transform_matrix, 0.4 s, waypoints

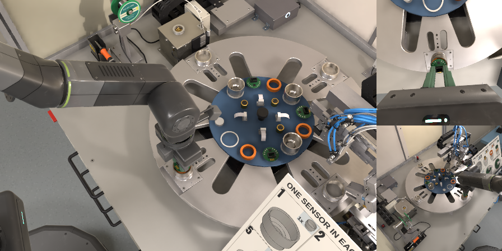R 578 1 64, 0 0 -100, 25 -97 0, 18. Base. Camera 479 -371 877, 16 48 -86, 93 -36 -3
matrix: 0.967 0.254 0.001 0.578 0.254 -0.967 0.002 0.001 0.001 -0.002 -1.000 0.064; gripper: 0.018
base: 0.000 0.000 0.000

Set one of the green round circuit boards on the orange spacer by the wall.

matrix: 0.967 0.253 0.000 0.579 0.253 -0.967 0.002 0.001 0.001 -0.002 -1.000 0.057; gripper: 0.000
